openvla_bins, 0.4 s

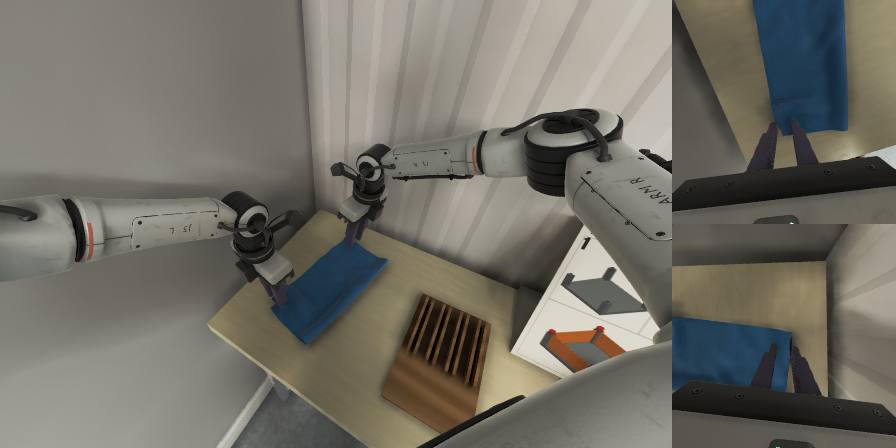R 48 40 747, -12 63 77, 67 -51 53, 26. L -134 162 622, 5 69 73, 74 46 -49, 26. Base. Head -22 44. Camera 586, 0 -72 -70

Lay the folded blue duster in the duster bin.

131 112 117 125 130 126 52 121 114 115 128 128 128 52 128 128 128 128 128
